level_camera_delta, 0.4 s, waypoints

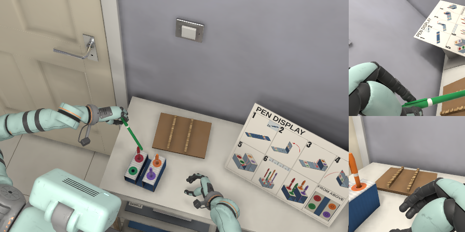R 101 1589 556, -68 71 18, 26 0 97, 27, tips 12 19 105, 18 59 105, 3 59 105. L -118 1430 722, 38 91 17, -86 41 -31, 1, tips 13 -28 104, 13 -47 106, 5 -37 56. Base. Camera 1678, 3 89 46, 100 -3 0

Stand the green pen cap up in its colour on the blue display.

R501500500500500500499t500500500i500500501m500499500 L504516450543541518499t500494498i501507498m500500501 B500500500
